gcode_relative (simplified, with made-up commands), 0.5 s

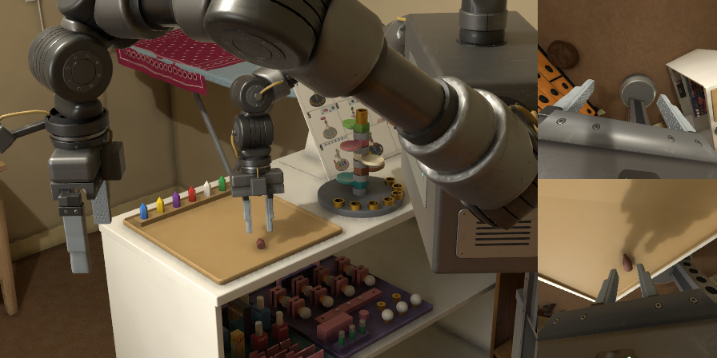R 390 -497 835, -3 21 -98, -99 -16 0, 33. L 548 285 1221, 0 0 -100, 0 -100 0, 110. Camera 310 1188 1688, 3 -91 -40, -100 -2 -3

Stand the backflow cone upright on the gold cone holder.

T1 G91 G1 X0.0 Y-0.1 Z-27.5
